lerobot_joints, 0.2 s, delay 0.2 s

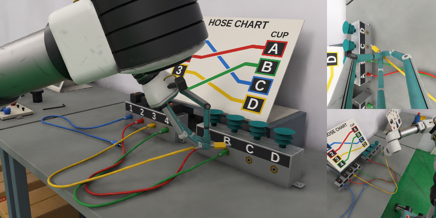R joints 148 63 -127 122 -109 86 93, 575 -358 926, 49 -38 -78, -61 49 -62, 0, tips 0 -2 196, 6 1 200, -6 0 200. Torso joints 203. Base. Camera -21 -803 1230, 69 67 -29, 70 -71 1
{"j1.pos": 147.9, "j2.pos": 62.7, "j3.pos": -127.2, "j4.pos": 122.1, "j5.pos": -109.1, "j6.pos": 85.6, "j7.pos": 93.4, "grip.pos": 0, "thumb_x.pos": 0.0, "thumb_y.pos": -2.1, "thumb_z.pos": 195.7, "index_x.pos": 5.9, "index_y.pos": 1.0, "index_z.pos": 200.5, "middle_x.pos": -6.0, "middle_y.pos": 0.5, "middle_z.pos": 199.7, "t1.pos": 202.8, "forward.pos": 0.0, "left.pos": 0.0, "turn_left.pos": 0.0}

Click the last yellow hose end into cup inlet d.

{"j1.pos": 141.9, "j2.pos": 86.5, "j3.pos": -122.5, "j4.pos": 116.0, "j5.pos": -112.0, "j6.pos": 69.8, "j7.pos": 49.0, "grip.pos": 43, "thumb_x.pos": 0.0, "thumb_y.pos": 30.5, "thumb_z.pos": 178.5, "index_x.pos": -45.3, "index_y.pos": -25.8, "index_z.pos": 163.6, "middle_x.pos": 44.4, "middle_y.pos": -25.4, "middle_z.pos": 165.0, "t1.pos": 203.1, "forward.pos": -0.1, "left.pos": 0.0, "turn_left.pos": 0.0}
